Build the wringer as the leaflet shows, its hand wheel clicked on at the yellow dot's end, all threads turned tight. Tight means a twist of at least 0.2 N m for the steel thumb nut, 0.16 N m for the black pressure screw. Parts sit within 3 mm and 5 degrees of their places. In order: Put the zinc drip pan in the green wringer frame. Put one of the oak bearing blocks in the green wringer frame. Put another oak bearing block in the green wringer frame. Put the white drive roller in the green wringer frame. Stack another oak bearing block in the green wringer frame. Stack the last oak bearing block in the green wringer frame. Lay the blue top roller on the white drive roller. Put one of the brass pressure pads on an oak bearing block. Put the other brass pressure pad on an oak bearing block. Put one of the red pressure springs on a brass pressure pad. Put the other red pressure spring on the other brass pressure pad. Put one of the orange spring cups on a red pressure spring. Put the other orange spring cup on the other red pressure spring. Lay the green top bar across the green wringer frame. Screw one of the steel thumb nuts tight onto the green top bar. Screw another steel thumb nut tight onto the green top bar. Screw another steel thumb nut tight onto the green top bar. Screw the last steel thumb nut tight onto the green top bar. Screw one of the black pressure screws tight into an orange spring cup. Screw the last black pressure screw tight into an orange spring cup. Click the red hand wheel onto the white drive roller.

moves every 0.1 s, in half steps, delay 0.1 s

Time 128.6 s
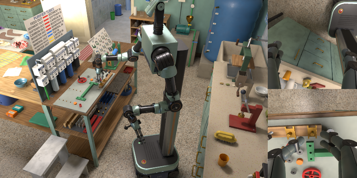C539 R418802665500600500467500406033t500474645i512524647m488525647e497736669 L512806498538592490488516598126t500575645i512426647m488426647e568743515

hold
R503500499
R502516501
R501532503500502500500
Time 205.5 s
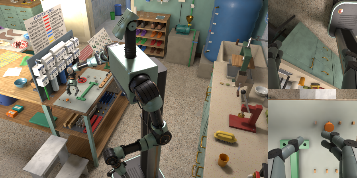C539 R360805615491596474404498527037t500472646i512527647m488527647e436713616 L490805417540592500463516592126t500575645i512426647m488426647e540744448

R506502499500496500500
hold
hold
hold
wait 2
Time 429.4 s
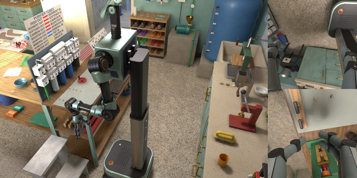C539 R425782713500599512409495541027t500477646i512522646m488522646e501722680 L405806508529592472538516591126t500575645i512426647m488426647e462744495

R512554428503488499500
R508542445502492501500
R506526463502496501500
R504512483
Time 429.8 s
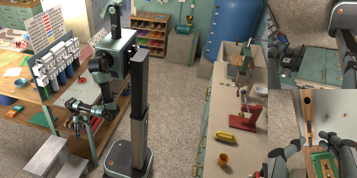C539 R428794697500599515406495533027t500477646i512522646m488522646e505732667 L405806507528592472538516591126t500575645i512426647m488426647e462744495

hold
hold
hold
hold
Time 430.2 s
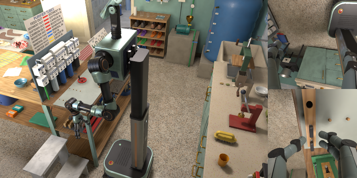C539 R428796695499599515405494532027t500477646i512522646m488522646e505733665 L405806508529592472538516591126t500575645i512426647m488426647e462744495

hold
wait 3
R503516499
R504534501
R504542498
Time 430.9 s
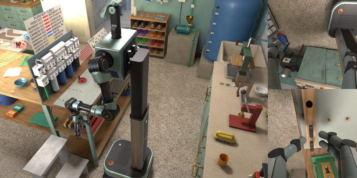C539 R428797696500599515406495532027t500477646i512522646m488522646e505734665 L405806508528592472538516591126t500575645i512426647m488426647e462744495

R504542498500502500500
R503534499
R501524498
R501512498
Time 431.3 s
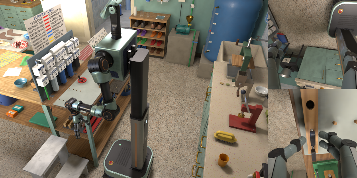C539 R429806696500599515406495533027t500477646i512522646m488522646e503736661 L405806507528592472538516591126t500575645i512426647m488426647e462744495

hold
hold
Rt500505500i500496500m500497500
Rt500506500i500495500m500496500
Rt500506500m500496500
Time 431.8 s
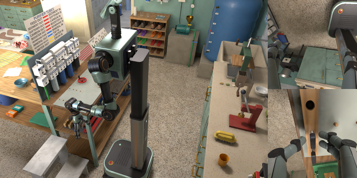C539 R429808696500599515406495533026t500478646i512521646m488522646e502737660 L405806507529592472538516591126t500575645i512426647m488426647e462744495

Rt500506500i500495500m500496500
Rt500506500i500495500m500496500
Rt500506500i500495500m500496500
Rt500506500i500495500m500496500
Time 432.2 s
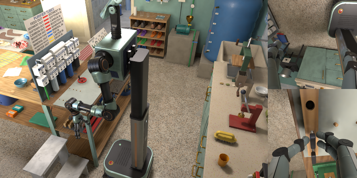C539 R429808696500599515406495533013t500486646i512515647m488517646e502737660 L405806507529592472538516591126t500575645i512426647m488426647e462744495

Rt500501499i500499500m500496500
Rt500506497i500496498m500496499
Rt500512494i500491496m500492497
Rt500517491i500487494m500489495
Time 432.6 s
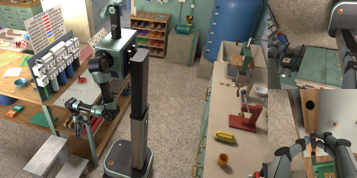C539 R429808696500599515406495533009t500488646i512513647m488515647e502737660 L405806507528592472538516591126t500575645i512426647m488426647e462744495

Rt500516492i500488495
hold
Ri500488495m500489496
hold
R501494498
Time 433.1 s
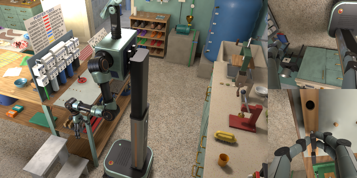C539 R429808696500599515406495533007t500490645i512513646m488514646e502737660 L405806507529592472538516591126t500575645i512426647m488426647e462744495

R501480498
R502462501
R497450505500502500500
R487442513500506500500
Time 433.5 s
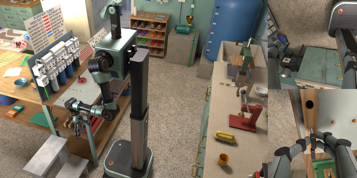C539 R428803696500599515406495533007t500490645i512513646m488514646e503736662 L405806508529592472538516591126t500575645i512426647m488426647e462744495

R469434532502508501500
R452428550502508501500
R447426561500508500500
R448424564500510500500
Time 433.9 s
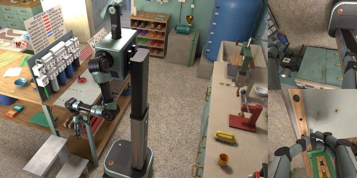C539 R421788704500599516408494539007t500490645i512513646m488514646e498733669 L405806507528592472538516591126t500575645i512426647m488426647e462744495

R453422560500510500500
R456414559500508500500
R460410560502508501500
R463412555502508501500
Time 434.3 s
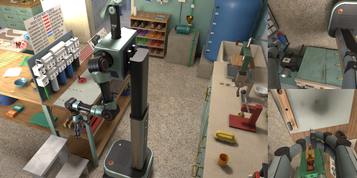C539 R410771718501599515411494545007t500490645i512513646m488514646e484727677 L405806508529592472538516591126t500575645i512426647m488426647e462744495

R469416549500508500500
R475426541500506500500
R483450529501504498500
R491468518
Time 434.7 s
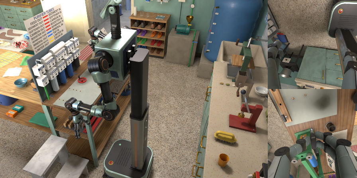C539 R404755729502599515413494549007t500490645i512513646m488514646e471720683 L405806508528592472538516591126t500575645i512426647m488426647e462744495

R498486506500502500500
hold
hold
hold
